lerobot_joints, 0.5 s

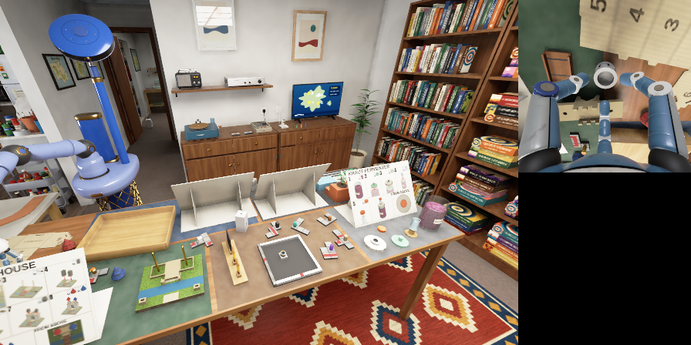R joints 27 68 29 54 -32 65 -150, 657 -164 74, -1 -3 -100, -87 50 0, 52, tips 0 -34 147, 29 17 147, -29 17 146. Torso joints 580. Base. Camera 1525 638 801, -84 26 -47, 30 95 -2
{"j1.pos": 27.1, "j2.pos": 67.7, "j3.pos": 28.7, "j4.pos": 54.4, "j5.pos": -31.6, "j6.pos": 64.7, "j7.pos": -150.5, "grip.pos": 36, "thumb_x.pos": 0.0, "thumb_y.pos": -34.3, "thumb_z.pos": 147.0, "index_x.pos": 29.4, "index_y.pos": 16.8, "index_z.pos": 146.9, "middle_x.pos": -29.1, "middle_y.pos": 17.1, "middle_z.pos": 146.5, "t1.pos": 579.7, "forward.pos": 0.0, "left.pos": 0.0, "turn_left.pos": 0.0}

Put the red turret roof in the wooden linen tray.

{"j1.pos": 29.8, "j2.pos": 54.7, "j3.pos": 31.7, "j4.pos": 78.1, "j5.pos": -32.7, "j6.pos": 56.9, "j7.pos": -151.8, "grip.pos": 51, "thumb_x.pos": 0.0, "thumb_y.pos": -44.3, "thumb_z.pos": 147.0, "index_x.pos": 38.4, "index_y.pos": 22.8, "index_z.pos": 146.9, "middle_x.pos": -39.1, "middle_y.pos": 22.1, "middle_z.pos": 146.5, "t1.pos": 579.7, "forward.pos": 0.0, "left.pos": 0.0, "turn_left.pos": 0.0}
